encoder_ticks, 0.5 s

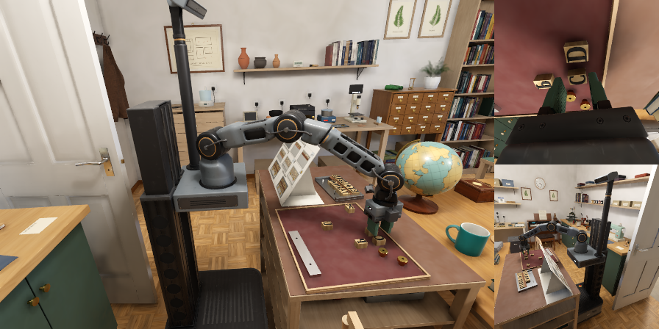R joints 27 67 53 0 59 -125, 607 -277 63, 1 0 -100, 99 14 1, 39. Torso joints 578. Base. Camera 153 -907 574, 3 93 -38, 100 -5 -3
2354,2815,2649,2047,2723,627,39,578,0,0,2048

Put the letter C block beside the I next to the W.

2351,2831,2646,2047,2710,646,39,578,0,0,2048
